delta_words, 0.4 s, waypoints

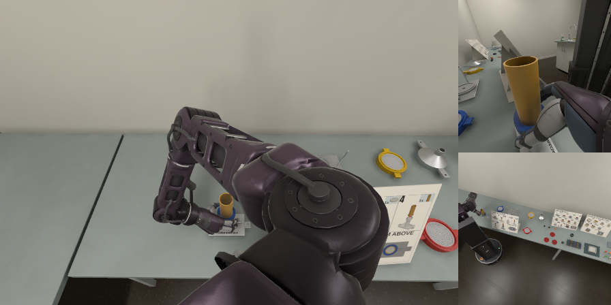R -10 674 264, 49 70 51, 72 0 -69, 70, tips 13 -2 105, 20 80 106, 5 80 106, -8 34 56, -18 33 50. Base. Head -52 53. Camera 1642, 0 80 60, 100 0 0

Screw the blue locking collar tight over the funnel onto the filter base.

R near 1 ccw 1 close 7t500503500i500496500m500495500r500500499l501500499 B500500500
